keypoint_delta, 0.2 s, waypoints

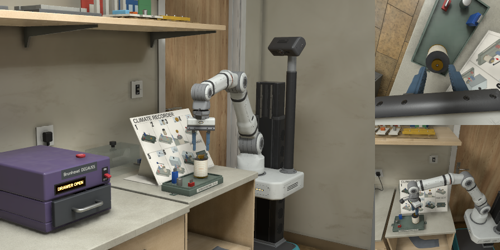R 56 403 1991, 0 100 0, -100 0 5, 42. Camera 555, 0 15 99, 100 0 0

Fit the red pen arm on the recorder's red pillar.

R493491512492500497504499499
